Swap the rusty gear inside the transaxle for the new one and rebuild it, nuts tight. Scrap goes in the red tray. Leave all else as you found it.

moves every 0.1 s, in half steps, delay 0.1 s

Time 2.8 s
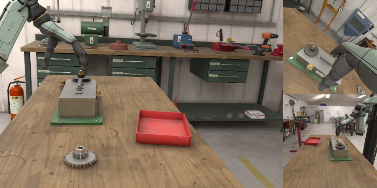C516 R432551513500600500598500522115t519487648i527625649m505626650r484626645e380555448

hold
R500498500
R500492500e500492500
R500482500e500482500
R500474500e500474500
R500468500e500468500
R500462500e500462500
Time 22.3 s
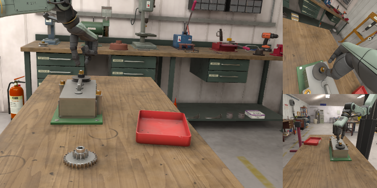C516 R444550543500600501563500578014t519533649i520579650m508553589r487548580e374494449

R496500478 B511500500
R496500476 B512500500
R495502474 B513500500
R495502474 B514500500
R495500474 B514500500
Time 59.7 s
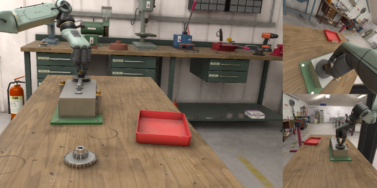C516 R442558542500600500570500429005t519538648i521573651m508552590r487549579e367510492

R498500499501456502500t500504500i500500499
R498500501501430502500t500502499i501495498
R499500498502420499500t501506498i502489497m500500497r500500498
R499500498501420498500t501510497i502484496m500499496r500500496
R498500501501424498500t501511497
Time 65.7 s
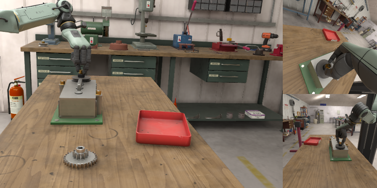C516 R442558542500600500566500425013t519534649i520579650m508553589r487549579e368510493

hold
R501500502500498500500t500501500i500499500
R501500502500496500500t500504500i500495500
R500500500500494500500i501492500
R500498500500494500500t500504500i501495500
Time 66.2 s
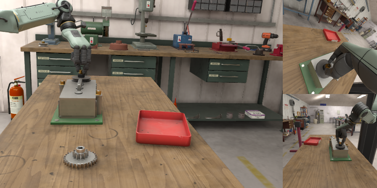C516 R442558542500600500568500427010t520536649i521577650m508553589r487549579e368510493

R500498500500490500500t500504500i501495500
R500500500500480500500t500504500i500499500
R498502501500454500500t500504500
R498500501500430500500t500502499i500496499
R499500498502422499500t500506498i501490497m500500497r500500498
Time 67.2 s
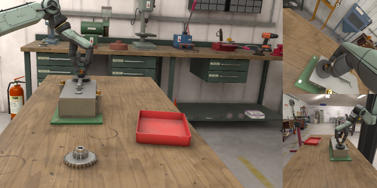C516 R442558542499600500599501516002t520541648i521571650m508553584r487549575e356518473

R499500498502438499500m500500496r500501497
R499502498502440499500m500500496r500501497
R499500498500440500500
R499500498500440500500m500500497r500501497
R500502500502440501500
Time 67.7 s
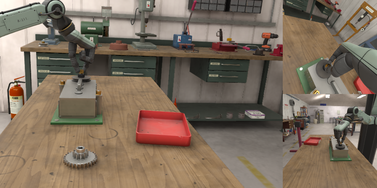C516 R442558542500600499573500568002t519541649i521571650m508553579r487550570e355519468

R500500500502438501500m500501497r500501498
R499500498501436502500
R502502499501432502500
R502502499501426502500
R500500500500422500500
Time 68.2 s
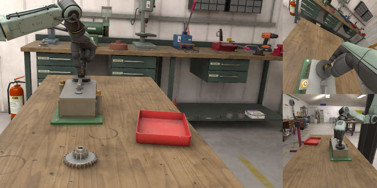C516 R442558542500600500520500598003t519541649i521571650m508554575r487551568e365517470

R500502500500420500500
R502502499499416502500
R502500499499414502500
R502500499499418502500
R500498500498436501500
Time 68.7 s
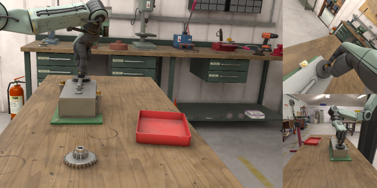C516 R442558542500600501445499584003t519541649i521571650m508554575r487551568e385508479

R500494500498458501500
R500494500500480500500
R500496500500494500500
hold
hold
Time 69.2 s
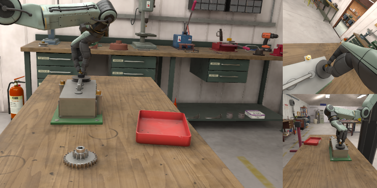C516 R442558542500600501425499566003t519541649i521571650m508554575r487551568e393502485

R501500502498504501500t501506498i501494498
R500502500500508500500t500501500i500499500
R500502500500516500500t500499500i500501500
R500502500500526500500
R500502500500548500500t500499500i500501500
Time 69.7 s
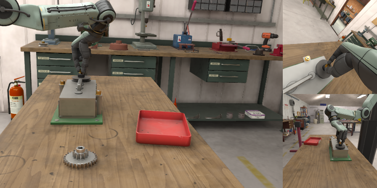C516 R442558542500600500431500573005t519539649i521572651m508554575r487551568e392503484

R500502500500570500500t500499500i500501500
R498500499500580500500t500495500i499505500m500500501r500500501
R498500499500580500500t500493499i499507499m500500502r500498505
R498500499500578500500m500498508r500499506
R498502501499576498500t500499500i499502500m500499505r500499507
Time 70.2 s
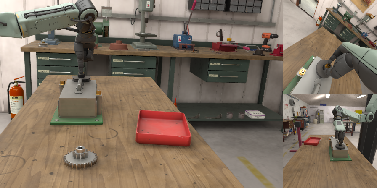C516 R442558542499600500491500600014t519533648i521578650m508554577r487550571e377512475

R500502500499572498500m500499508r500499506
R500500500499568498500i500499500m500500506r500499505
R498500501499564498500m500500506
R498500501499560498500i500499500
R500502500499558498500m500500503r500500501
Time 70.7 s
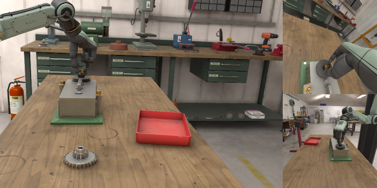C516 R442558542499600500554501584013t519533649i520579650m508552588r487548579e361518469

R500502500500556500500
R498500501500556500500
R499500502499556498500
R501500502499556498500
R500500500498556501500
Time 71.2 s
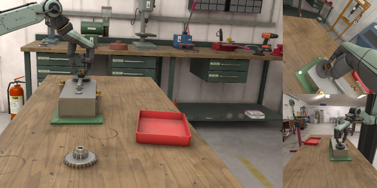C516 R442558542500600500590500544013t519533649i520579650m508552590r487548580e354519468

R500500500498558501500
R501500502500562500500
R501502502500566500500
R500500500498570501500
R498500501498572501500
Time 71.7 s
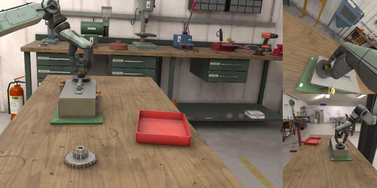C516 R442558542500600501599500487013t519534649i520579650m508552590r487548580e357517475

R499500502499576502500
R501502502499578502500
R500500500499574502500
R500500500499546502500
hold
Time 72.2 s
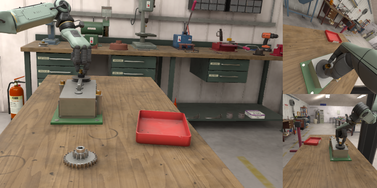C516 R442558542500600501568500427013t519534649i520579650m508552590r487548580e366511491

R498500499498502501500
hold
hold
R501500502501498502500t500502500i500497500
R502500501501496502500t500505500i501494500
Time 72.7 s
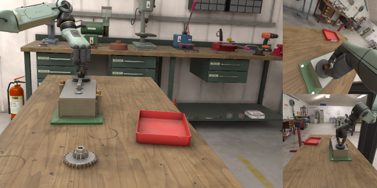C516 R442558542500600500567500425013t519534649i520579650m508552590r487548580e368510493

R502500499500494500500t500505500i501494500
R499500498500492500500t500505500i501494500
R498498499500488500500t500505500i500496500
R498500501500482500500t500502500i500498500
R500502500500456500500t500504499i501494498m500500499r500500499
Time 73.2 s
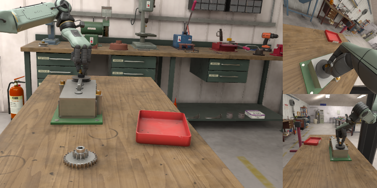C516 R442558542499600500573500431004t520540649i521572651m508552590r487548580e367511492

R500500500502430499500t500508497i502489496m500500496r500500496
R498500499502420499500t501512496i502486495
R498500499502420499500m500500496r500500496
R500498500502424499500i502486496m500500496r500500497
R500498500502428499500m500500496r500500497
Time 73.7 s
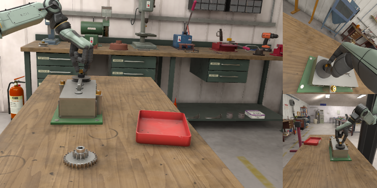C516 R442558542499600500599501490002t520541648i521571650m508552585r487548575e358517478

R498500499502432499500t501512497m500500496r500500497
R498500499502436499500m500500496r500501497
R499500498502438499500
R499500498502440499500m500500496r500501497
R500500500502442499500
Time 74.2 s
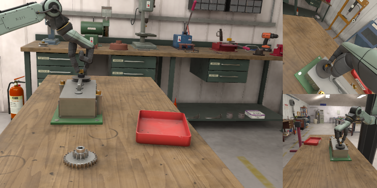C516 R442558542500600500587500550002t519541649i521571651m508553579r487549571e355519469

R500500500501442502500
R499500498501440502500m500501498r500501498
R499500498502438501500
R500500500502434499500
R500500500500430500500
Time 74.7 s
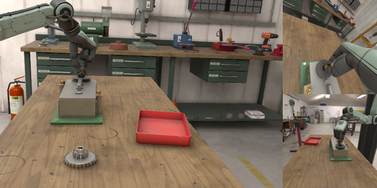C516 R442558542500600500545500589002t519541649i521571651m508554576r487551567e360518469

R499500498499428502500
R502500499501424502500t502511497i502488496r500501500
R502500499501418502500t502510497
R502500499500416500500i502489496
R500500500498414501500i502488496
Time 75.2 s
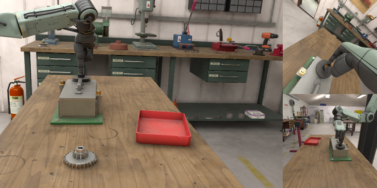C516 R442558542500600501467499594003t520540649i521570650m508554576r487552567e381510477

R500500500498418501500t501512496i502487496
R500496500501436502500
R500494500499458502500
R500496500498480501500
hold
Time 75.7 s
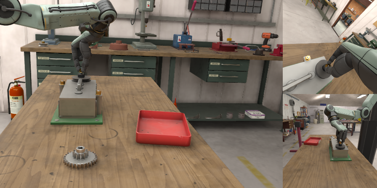C516 R442557542499600501425499567003t519540648i521570651m508554576r487552567e393502484

hold
R500492500
R500486500
R500486500
R500486500
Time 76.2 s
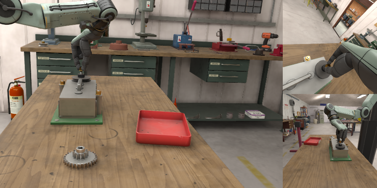C516 R442555542500600500425499566003t519540648i521570651m508554576r487552567e393502485

hold
hold
hold
R495496504500504500500
R484494509500508500500
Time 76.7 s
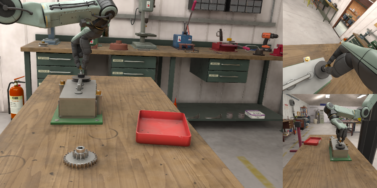C516 R442554542499600500425499567003t519540648i521570651m508554576r487552567e393501485

R467494515500516500500
R451496524500524500500
R438496531500530500500
R431498535500534500500
R427500536500536500500
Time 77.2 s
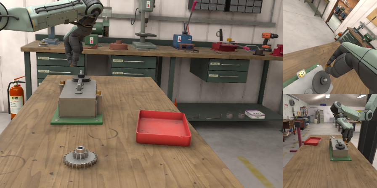C516 R430552548500600500441500581003t519540648i521570651m508554575r487552567e383508482

R428500538500536500500
R433504535502534501500
R438512531502534501500
R444520530500534500500
R451526526500534500500
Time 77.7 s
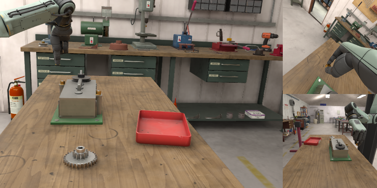C516 R412554558499600500471500596003t519540648i521570651m508554575r487552567e364516476

R458534522502536499500
R464542518502536499500
R469550515502534499500
R475554513502534499500
R480560510500534500500t503512496
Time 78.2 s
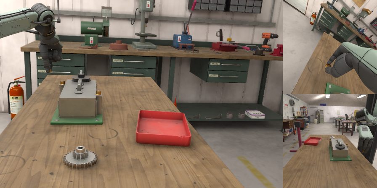C516 R401565563499600500504500600003t519540648i521570651m508554575r487552567e351519468

R485566506500534500500
R491568505501534498500
R494564502501530498500
R496552501500522500500
R500540500500514500500
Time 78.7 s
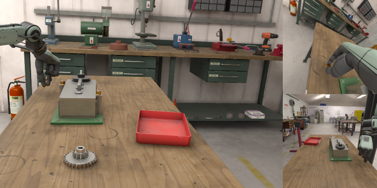C516 R398582564499600500534500594003t520540648i521570651m508554575r487552567e345520463

R502528499
R500520500
R500510500
hold
R499500498
